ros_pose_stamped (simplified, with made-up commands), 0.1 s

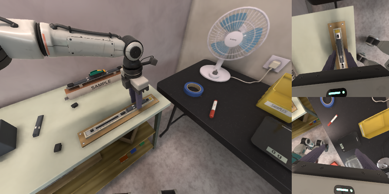R 342 -487 300, 0 0 -100, 0 -100 0, 128. L 493 22 41, 0 0 -100, -83 -56 0, 36. Base. Camera 150 -4 438, 69 -4 -72, -5 -100 0
right_pose: {position: {x: 0.3417, y: -0.4866, z: 0.2998}, orientation: {x: 1.000, y: 0.000, z: 0.000, w: 0.000}}
right_gripper: {position: 0.1280}
left_pose: {position: {x: 0.4932, y: 0.0223, z: 0.0406}, orientation: {x: 0.882, y: -0.471, z: 0.002, w: 0.001}}
left_gripper: {position: 0.0362}
base: {forward: 0.0000, left: 0.0000, turn_left: 0.000}

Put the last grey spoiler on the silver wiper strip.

right_pose: {position: {x: 0.3415, y: -0.4866, z: 0.2998}, orientation: {x: 1.000, y: 0.000, z: 0.000, w: 0.000}}
left_pose: {position: {x: 0.4900, y: 0.0385, z: 0.0676}, orientation: {x: 0.860, y: -0.509, z: 0.002, w: 0.001}}
base: {forward: -0.0001, left: 0.0000, turn_left: 0.000}
